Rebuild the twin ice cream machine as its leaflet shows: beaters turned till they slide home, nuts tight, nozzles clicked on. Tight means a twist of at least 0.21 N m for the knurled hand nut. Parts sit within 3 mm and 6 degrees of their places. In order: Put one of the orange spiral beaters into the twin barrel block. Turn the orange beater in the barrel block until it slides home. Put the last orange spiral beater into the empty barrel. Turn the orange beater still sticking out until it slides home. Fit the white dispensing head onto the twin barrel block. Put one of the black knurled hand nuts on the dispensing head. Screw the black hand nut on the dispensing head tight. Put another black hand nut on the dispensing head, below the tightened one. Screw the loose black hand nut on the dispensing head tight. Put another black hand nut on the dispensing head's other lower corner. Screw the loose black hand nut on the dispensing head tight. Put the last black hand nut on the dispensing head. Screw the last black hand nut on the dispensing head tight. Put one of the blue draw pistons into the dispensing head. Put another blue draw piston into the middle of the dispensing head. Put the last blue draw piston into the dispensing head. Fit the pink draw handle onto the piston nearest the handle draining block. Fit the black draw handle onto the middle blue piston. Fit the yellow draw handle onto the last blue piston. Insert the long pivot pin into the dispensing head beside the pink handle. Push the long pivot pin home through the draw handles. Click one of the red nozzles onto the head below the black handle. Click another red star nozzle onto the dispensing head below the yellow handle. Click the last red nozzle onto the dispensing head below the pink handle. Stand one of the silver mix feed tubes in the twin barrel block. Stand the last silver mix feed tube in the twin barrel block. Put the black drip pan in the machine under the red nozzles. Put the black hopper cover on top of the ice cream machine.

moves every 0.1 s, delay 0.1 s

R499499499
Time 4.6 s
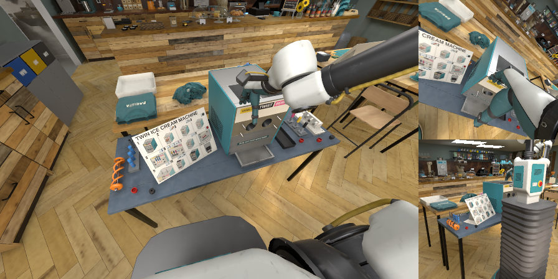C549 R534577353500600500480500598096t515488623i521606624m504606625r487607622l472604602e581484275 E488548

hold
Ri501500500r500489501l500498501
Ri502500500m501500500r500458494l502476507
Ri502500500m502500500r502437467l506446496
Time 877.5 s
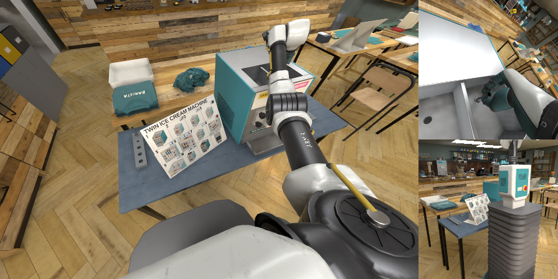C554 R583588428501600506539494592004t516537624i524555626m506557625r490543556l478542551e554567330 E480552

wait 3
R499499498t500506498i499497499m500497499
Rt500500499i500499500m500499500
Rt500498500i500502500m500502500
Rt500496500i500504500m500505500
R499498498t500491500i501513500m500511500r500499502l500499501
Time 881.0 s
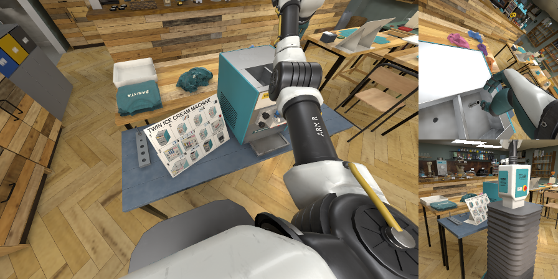C554 R582564428500600505539495592026t515526624i524567625m506567625r490540566l479539560e548547332 E480552

B509548539
B510556545
B510561550
B511564552
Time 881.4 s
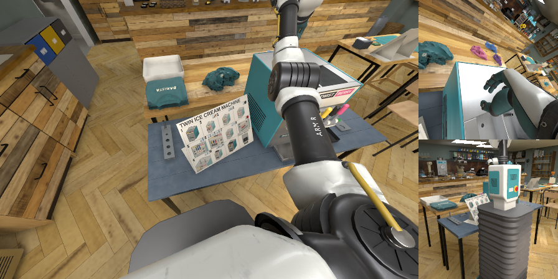C554 R582563427501600505539495592026t515526624i524567625m506567625r490540566l479539560e550548331 E480552

B511564553
B511564552
B510560549
B509554545
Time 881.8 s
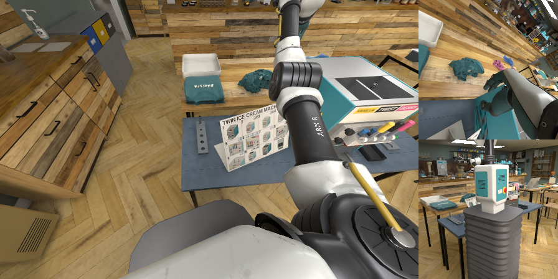C554 R583563427501600505539495592026t515526624i524567625m506567625r490540566l479539560e552547332 E480552

B508548539
B507538531
B505527522
B503516513
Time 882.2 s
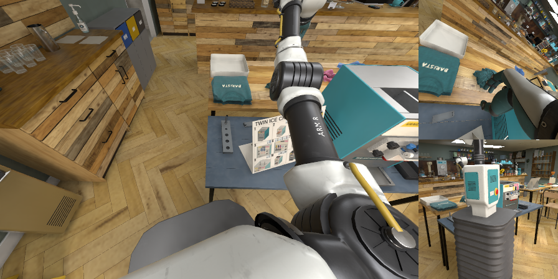C554 R584563427501600505539495592026t515526624i524567625m506567625r490540566l479539560e554547332 E480552

hold
hold
hold
hold
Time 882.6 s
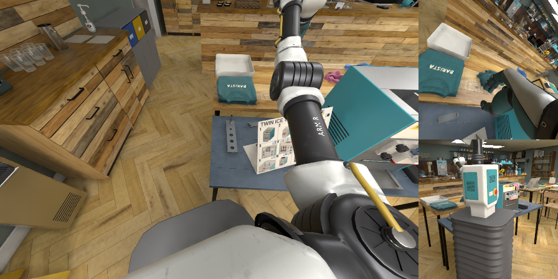C554 R584564428501600505539495592026t515526624i524567625m506567625r490540566l479539560e551547332 E480552

hold
hold
hold
hold
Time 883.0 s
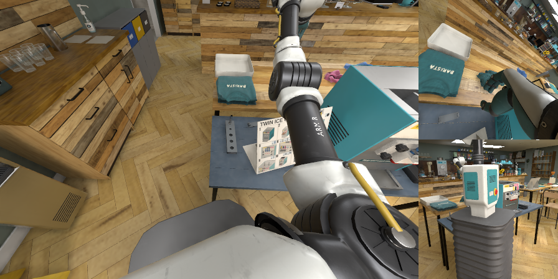C554 R583563428501600505539495592026t515526624i524567625m506567625r490540566l479539560e551547332 E480552

hold
hold
hold
R492509496500499500500
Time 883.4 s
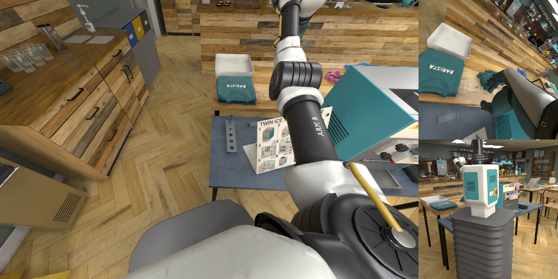C554 R583563428501600505539495592026t515526624i524567625m506567625r490540566l479539560e551547332 E480552

R484521494500497500500
R475539493499495500500
R469547492499493500500
R465554491499493500500
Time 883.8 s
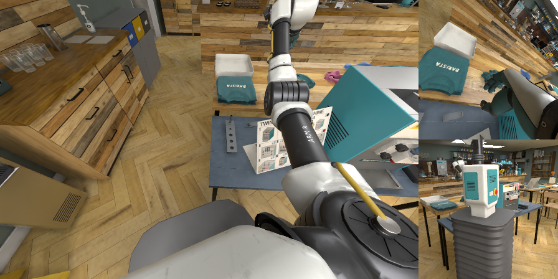C554 R574577426501600505533495594026t515526624i524567625m506567625r490540566l479539560e550565330 E480552

R465553490499493500500
R464554490498492500500
R465553491498492500500
R465554492499493501500
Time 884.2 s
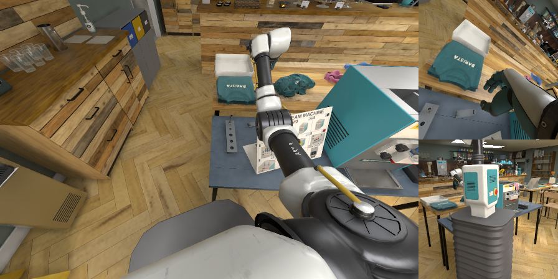C554 R561599423501600503523497597026t515526624i524567625m506567625r490540566l479539560e548584325 E480552

R465555492499493501500
R465554491499492500500
R465554491499492500500
R465554491499493500500
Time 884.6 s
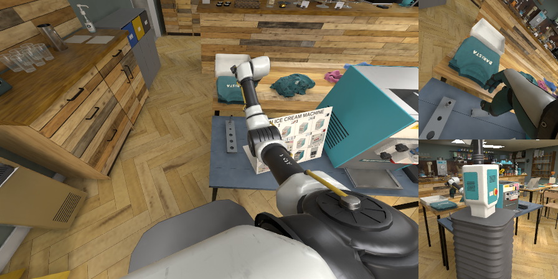C554 R547622420501600501513499599026t515526624i524567625m506567625r490540566l479539560e543596318 E480552

R466552492499493500500
R471543493499494500500
R479531494500496500500
R489515496
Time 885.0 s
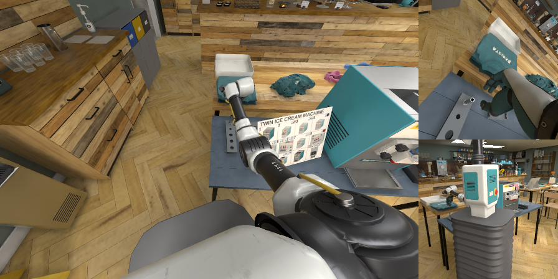C554 R536640417501600500505500600026t515526624i524567625m506567625r490540566l479539560e538602314 E480552

hold
R500498499
R500498499500499500500
hold
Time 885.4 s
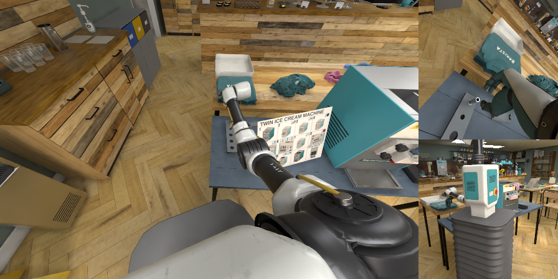C554 R535642417500600500504500600026t515526624i524567625m506567625r490540566l479539560e537603313 E480552

hold
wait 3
R499497500
hold
hold
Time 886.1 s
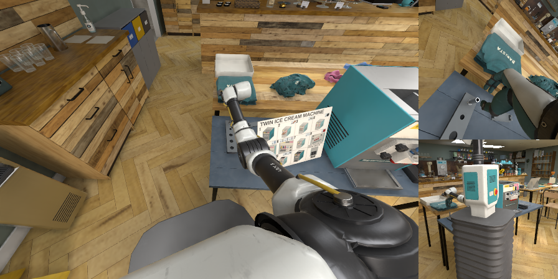C554 R535641417500600500504500600026t515526624i524567625m506567625r490540566l479539560e537602314 E480552

hold
hold
hold
R500498499
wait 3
R500503498
R501510498
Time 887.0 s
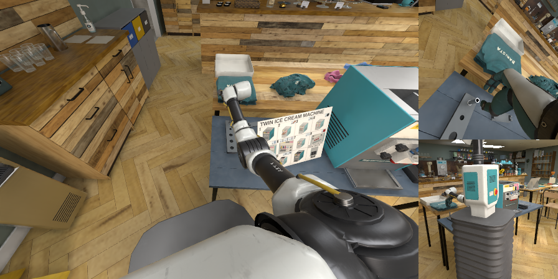C554 R535642418500600500504500600026t515526624i524567625m506567625r490540566l479539560e537602314 E480552

R502518498500501500500
R502522498
R501521498
R500518498
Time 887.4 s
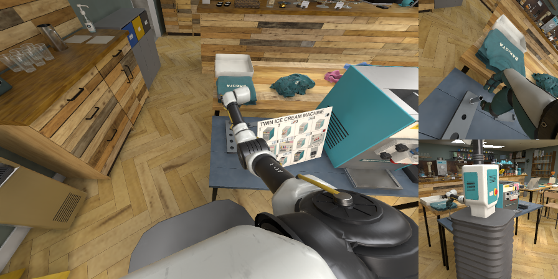C554 R536651417500600500505500600026t515526624i524567625m506567625r490540566l479539560e537603313 E480552

R500514499
R500513499
R500509499
R499506498
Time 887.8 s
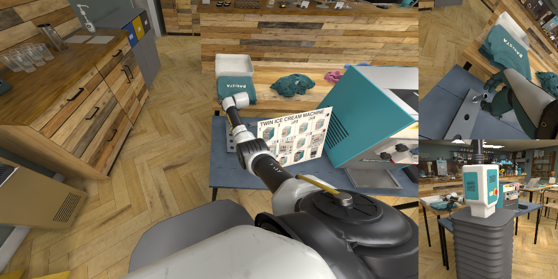C554 R536657417500600500505500600026t515526624i524567625m506567625r490540566l479539560e536603313 E480552

R499502498
hold
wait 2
Rt500504500i500495500m500495500
hold
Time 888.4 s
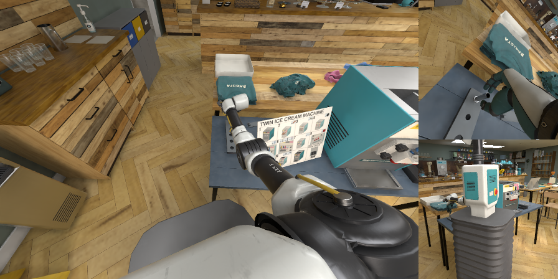C554 R536658417500600500505500600026t515526624i524567625m506567625r490540566l479539560e536603313 E480552

Rt500504500i500494500m500495500
Rt500504500i500494500m500495500
Ri500494500m500495500
Rt500503500i500494500m500495500
